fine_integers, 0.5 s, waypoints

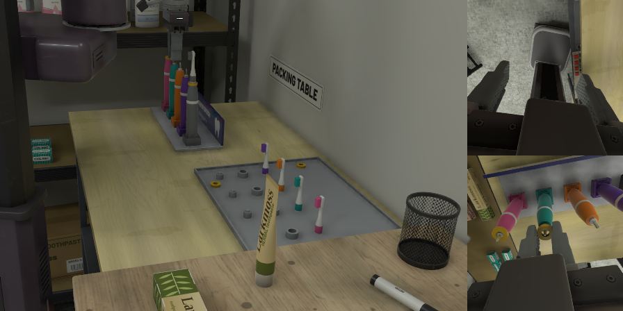R 476 -285 192, 0 0 -100, -93 -38 -1, 20. L 335 103 326, 0 0 -100, 0 -100 0, 94. Base. Camera -1050 -503 549, 92 3 -39, 5 -100 5
47599,-28495,19184,-26030,17488,-25,2048,33484,10344,32640,-31408,1,27,9400,0,0,0

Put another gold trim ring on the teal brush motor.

47548,-28525,17786,-26028,17483,-39,41,33483,10326,32638,-31402,0,16,9400,11,9,3
